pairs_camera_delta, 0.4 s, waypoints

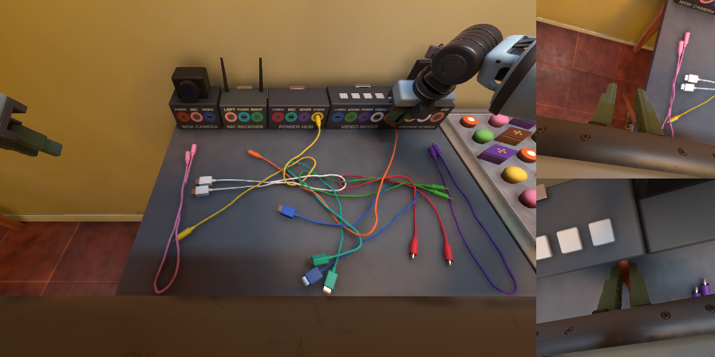R 329 -156 564, 0 24 97, 100 0 0, 11. L -348 -47 329, 0 25 97, 100 -1 0, 25. Base. Head 0 55. Camera 430, 0 -57 -82

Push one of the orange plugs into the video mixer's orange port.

R: position x=-1 y=-1 z=+0 rotation rx=+0.9 ry=-0.1 rz=+0.1 grip=+15 | L: position x=+0 y=-2 z=+3 rotation rx=-0.2 ry=+0.0 rz=+0.0 | base forward=+1 left=+0 turn_left=+0.1 | head pan=+0.0 tilt=-0.1
